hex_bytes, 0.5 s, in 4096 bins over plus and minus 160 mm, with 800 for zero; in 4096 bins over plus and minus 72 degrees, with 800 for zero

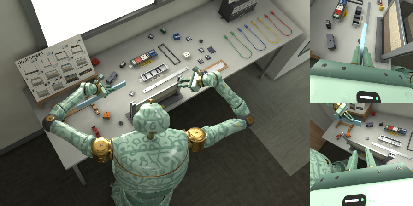R 267 1503 918, -73 64 23, 30 1 95, 23. L -141 1698 980, 65 63 43, 55 -1 -83, 10. Base. Camera 2642, 7 88 46, 100 -8 0

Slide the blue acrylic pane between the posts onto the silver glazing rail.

800800800800800800C96D4BA439BA800800800FFF800800800
